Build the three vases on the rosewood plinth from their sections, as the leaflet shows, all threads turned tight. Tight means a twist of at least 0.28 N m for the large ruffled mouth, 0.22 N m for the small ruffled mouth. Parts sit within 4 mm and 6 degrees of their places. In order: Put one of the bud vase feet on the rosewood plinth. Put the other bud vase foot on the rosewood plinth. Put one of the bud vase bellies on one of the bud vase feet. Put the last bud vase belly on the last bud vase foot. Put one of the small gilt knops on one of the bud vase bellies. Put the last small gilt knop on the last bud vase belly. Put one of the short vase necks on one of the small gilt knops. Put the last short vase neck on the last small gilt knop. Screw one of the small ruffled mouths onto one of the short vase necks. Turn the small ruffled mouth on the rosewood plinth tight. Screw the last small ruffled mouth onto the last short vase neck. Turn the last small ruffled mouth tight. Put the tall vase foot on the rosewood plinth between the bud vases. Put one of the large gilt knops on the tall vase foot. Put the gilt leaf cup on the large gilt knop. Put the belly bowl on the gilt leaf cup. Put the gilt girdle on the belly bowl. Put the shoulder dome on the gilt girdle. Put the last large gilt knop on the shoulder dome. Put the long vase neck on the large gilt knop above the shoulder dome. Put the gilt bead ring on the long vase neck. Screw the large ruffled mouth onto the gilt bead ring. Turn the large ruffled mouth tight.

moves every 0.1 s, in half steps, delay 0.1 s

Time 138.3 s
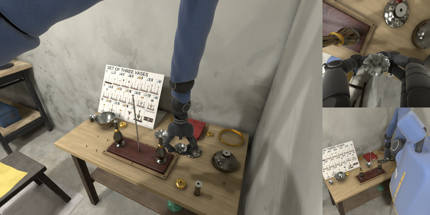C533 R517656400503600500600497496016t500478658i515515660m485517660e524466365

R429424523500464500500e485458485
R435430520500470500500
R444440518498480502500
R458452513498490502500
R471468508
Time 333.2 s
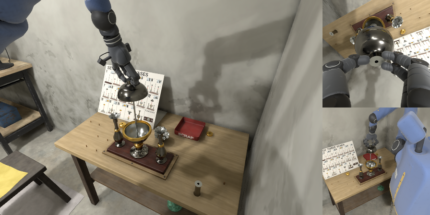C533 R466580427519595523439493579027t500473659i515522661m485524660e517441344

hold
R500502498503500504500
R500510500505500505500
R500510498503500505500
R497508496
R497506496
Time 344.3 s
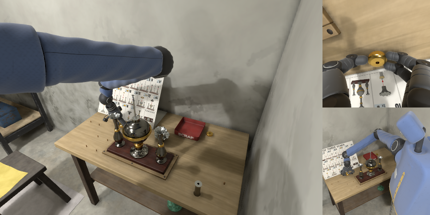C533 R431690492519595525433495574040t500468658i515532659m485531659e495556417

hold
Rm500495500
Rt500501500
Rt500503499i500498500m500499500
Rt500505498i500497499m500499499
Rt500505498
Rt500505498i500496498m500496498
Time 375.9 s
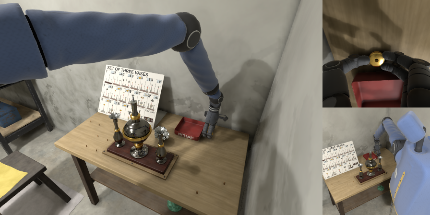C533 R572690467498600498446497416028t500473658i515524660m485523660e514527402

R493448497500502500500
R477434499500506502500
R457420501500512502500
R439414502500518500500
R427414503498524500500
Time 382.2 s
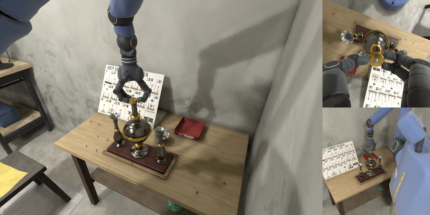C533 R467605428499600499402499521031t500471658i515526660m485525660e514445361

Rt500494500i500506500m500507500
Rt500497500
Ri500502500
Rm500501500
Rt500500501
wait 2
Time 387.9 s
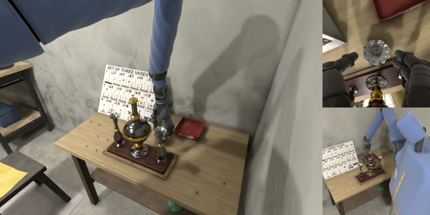C533 R497670456500600498561498421099t500438676i515560678m485560678e507485405

R502546498
R500546498
R500538498
R499524496
R500508498
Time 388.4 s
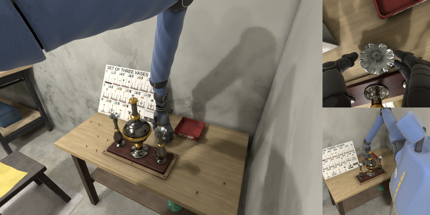C533 R497681456500600497561498421099t500438676i515560678m485560678e509497406

hold
R500498498
hold
hold
hold
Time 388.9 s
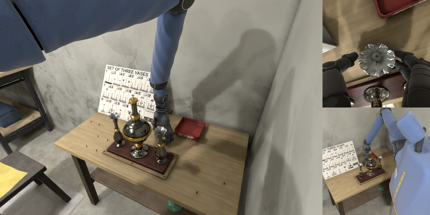C533 R497683456500600498561498421099t500438676i515560678m485560678e510498406

R500498498t500504500i500495500m500496500
R499500496t500512500i500488500m500488500
R499502496i500488500m500488500
R500504498t500509500i500488495m500488496
R500508498t500507496i500488489m500488489
R500514498t500510489i500486483m500487483
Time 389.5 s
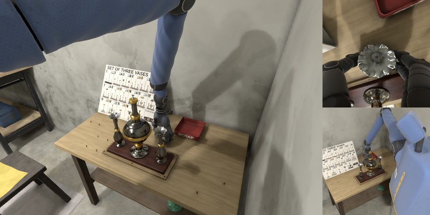C533 R497684456500600498561498421072t500450676i515545675m485546676e510499406

R500518498t500512484i500488487m500488486
R499518496t500512486i500489492m500489492
R499512496t500509492i500496498m500492498
R500504498i500495500
Rt500503499i500497500
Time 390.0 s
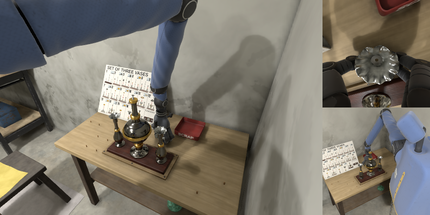C533 R497689455500600498561498421038t500468659i515529660m485528660e511504406

Rt500500502i500499500
Rt500499501i500497499m500497499
Rt500503500i500499500m500499500
Rt500504498i500498499m500498499
Rt500506498i500497499m500497499
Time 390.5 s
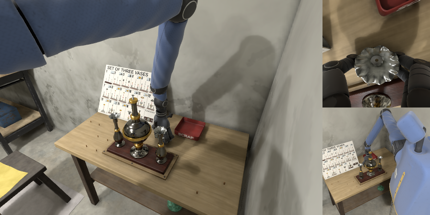C533 R497689456500600498561498421033t500470659i515526660m485525660e511505406

Rt500507497i500495498m500494498
Rt500505498m500495498
Rt500505498i500496499m500495498
Rt500503500i500497500m500496499
Rt500503499
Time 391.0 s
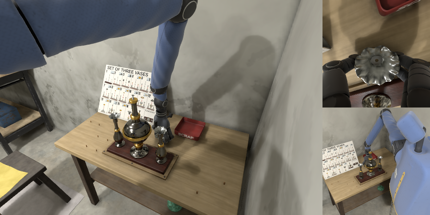C533 R497689456500600498561498421027t500474657i515523659m485524659e511505406

Rt500504499i500497499m500495499
Ri500496499
hold
R500486498
R500474498
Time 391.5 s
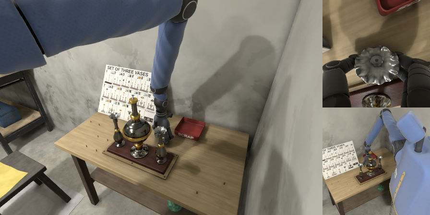C533 R497689455500600498561498421027t500474658i515523659m485524660e511505406

R500458498502498500500
R500442498500494500500
R500422498500486500500t500505498m500494498
R500406498500478500500t500505498i500496498
R500400498500470500500t500505498i500496498
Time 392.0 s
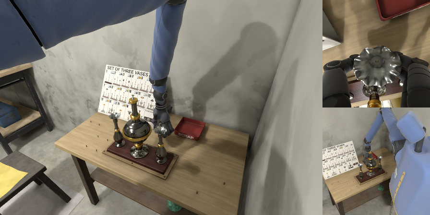C533 R497675456501600499567499426022t500476657i515521659m485521659e508492406

R500402498498464500500
R499406496498462500500t500506498i500495498m500495498
R499408494498462500500i500494498
R496410493500462500500
R494408491500460500500
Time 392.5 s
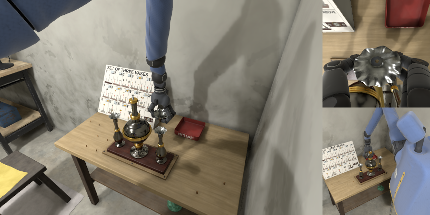C533 R497650455502600499587498451021t500477657i515521659m485520659e500467404

R491410487498460500500
R491410486498462500500
R488412480498462500500
R487412476500462500500
R484412473500462500500
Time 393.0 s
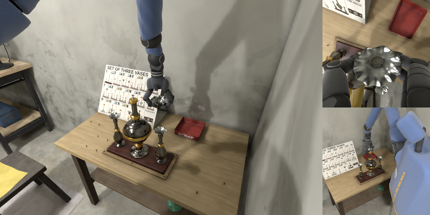C533 R495629452503600499598497482021t500477657i515521659m485520659e490444399

R482412471500460500500
R479416468498462500500e454434473
R478418464498462500500e453436469
R475422460500462500500e456440464
R472426455500462500500e457442460
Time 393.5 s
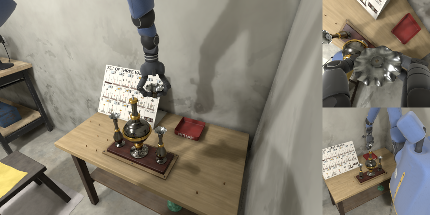C533 R489606444504600500598496522021t500477657i515521659m485520659e476423389

R466434446498462502500e459446459
R462442436498464502500
R457456431500470500500
R455470428500474500500e513478444
R460486435498482500500e544496444
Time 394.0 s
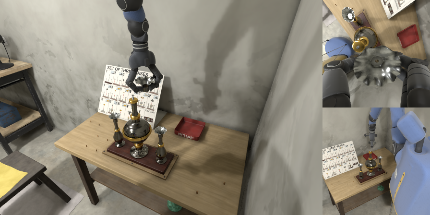C533 R480591428504600502586496551021t500477657i515521659m485520659e464407375

R468498445498492502500e548508457
R478504462e536512478
R483502477498498500500e534514485
R489498488e532516487
R494496493500500500500e533516489
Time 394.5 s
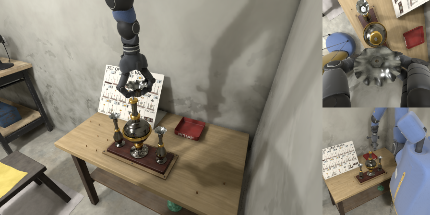C533 R473591418503600502582497557021t500477657i515521659m485520659e473407363

Re534518489
Re533518493
hold
hold
hold
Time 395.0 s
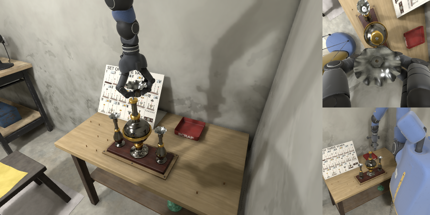C533 R473591418503600502582497557021t500477657i515521659m485520659e480409360

hold
R491500506500498498500e529524502
R485504515500494498500e551540500
R482506524500492500500e558548504
R479508527500490500500e552548514
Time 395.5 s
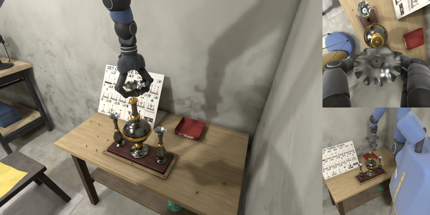C533 R471592420503600502581496558021t500477657i515521659m485520659e484413359

R477508527502490498500e534538526
R479508525502490498500
R483510518502492498500
R489512508
R496510501500498500500
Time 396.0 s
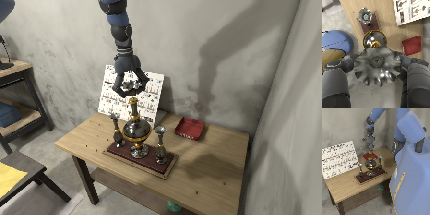C533 R466595427504600502576495565021t500477657i515521659m485520659e491420364

R499508496
R501508496
R499508496
R500508498
R497508496
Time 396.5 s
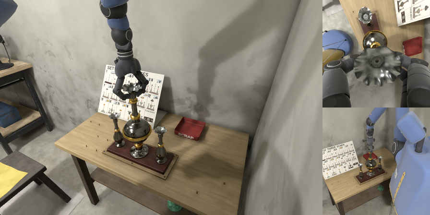C533 R466598427504600502575496566021t500477657i515521659m485520659e492422367

R499506496
hold
hold
R498500498500538500500
R498500498500578500500
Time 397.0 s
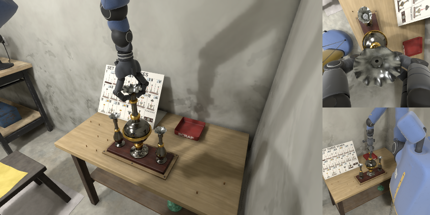C533 R466600427504600502577495564021t500477658i515521659m485520659e493423368

R496500499500594500500
R496500499500596500500
R496498499500598500500t500505499i500493497
R498498500500600500500
R498498500500602500500e517522505
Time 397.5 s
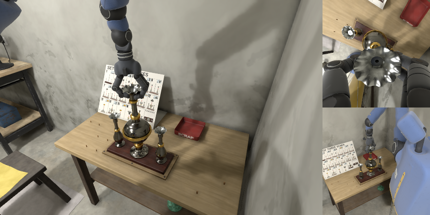C533 R466600427505600499600495493021t500477658i515521659m485521659e496427369

R498498500500600500500
R498498500502602500500
R498500500502602500500
R498500500500602500500
R498498500500600500500
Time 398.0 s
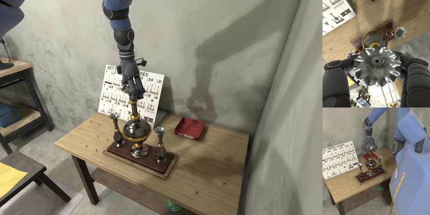C533 R466600428502600495546495411021t500477658i515521659m485521659e501431367

R500498500500600500500
R500500500500602500500
R500498500500602500500
R500498500500602500500e522520489
R500500500500600500500
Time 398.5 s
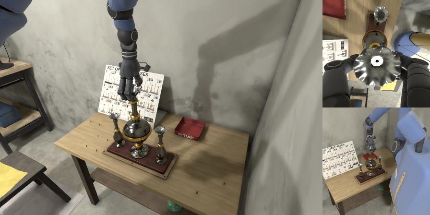C533 R466600428497600496458495410021t500477658i515521659m485521659e507436362

R500500500500600500500
R500498498500600500500
R500498498500602498500
R500498498500602498500
R500498498500600500500
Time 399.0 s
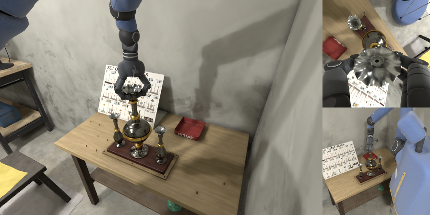C533 R467600428495600499402495479021t500477658i515521659m485521659e513440357

R500498498500596500500
R500498498500596500500
R500498498500596500500
R500498498500596500500
R497498496500596500500
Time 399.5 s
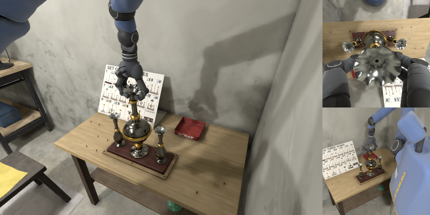C533 R467600427496600503417495555021t500477658i515521659m485521659e517444353

R497498496500594500500
R497498496500594500500
R497498496500594500500
R497498496500594500500
R497498496500592500500
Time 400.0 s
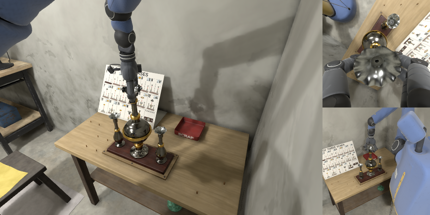C533 R466600427500600505498495600021t500477658i515521659m485521659e519447353

R498498498500566500500
hold
hold
R499498496500500500500
hold
Ri500493496m500495499
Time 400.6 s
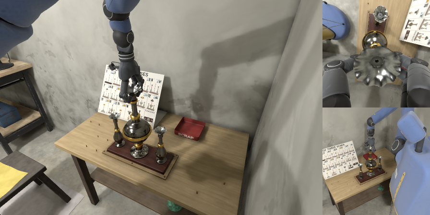C533 R466600427502600504535495594021t500477658i515521659m485521659e519449354

Rt500501504i500498503m500501505
Rt500482516i500518516m500521517
Rt500453522i500548522m500549521
Rt500440514i500559515m500558513
Ri500551503m500548502
R498498498t500474496m500526497
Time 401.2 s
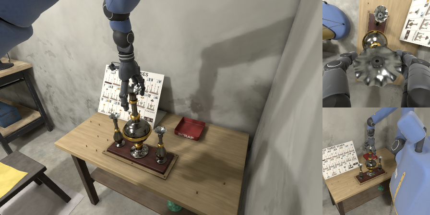C533 R467600427502600504535495594123t500426681i515571682m485572681e519449354

Rt500488497i500512497
Rm500504499
hold
R500496498500498500500t500502500i500498500m500499500
R500494498500468500500t500511500i500489500m500490500
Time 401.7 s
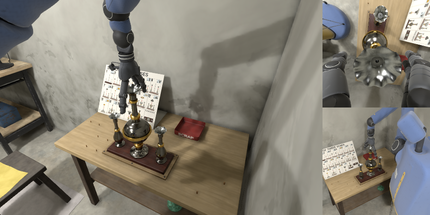C533 R466600427502600504535495594152t500408677i515590678m485590678e519449355

R500492498500430500500t500512500i500488500m500489500
R499490496500410500500t500511499i500489499m500490499
R500488498500406500500t500508499i500490499m500490499
R500488498500404500500t500506500i500489500m500490500
R500490498500406500500t500506500i500488500m500489500
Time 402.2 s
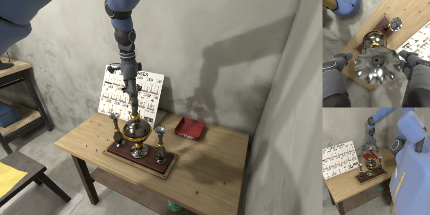C533 R466598427499600504468496595126t500424677i515572678m485573678e518446353

R502490498498406500500t500506500i500487500m500488500
R500488500500406500500t500507500i500495500m500489500
R500488500500406500500t500508500i500495500m500496500
R500488498500404500500t500508500m500497500
R500490500500406500500t500501500i500499500m500499500
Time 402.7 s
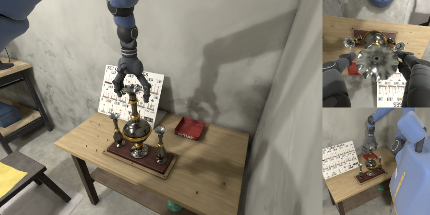C533 R467596427497600502410496544105t500433677i515561678m485560678e515442352

R498490500500404500500t500501500i500495500m500494500
R498490500502402500500t500503500i500499500m500499500
R498488498502400500500t500503500i500498500m500499500
R500488498500400498500t500508500i500496500m500496500
R500488498500402498500t500502500i500501500m500501500
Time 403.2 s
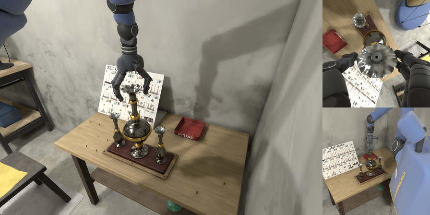C533 R467594428497600499415496448096t500438677i515557678m485557678e511437354

R498490498500402500500t500501500e477480517
R498490498502402502500e476480513
R498488500502400502500
R498488498502400500500
R498488498500400500500
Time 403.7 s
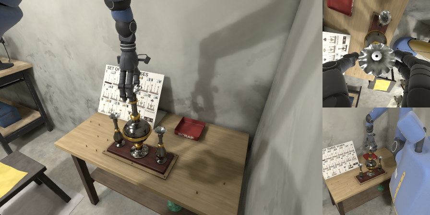C533 R467592428499600497489497401094t500441677i515558678m485558678e504430357

R497490496500400500500
R498488498502400502500
R497488496502402502500
R497488496500402502500
R497488496500400500500
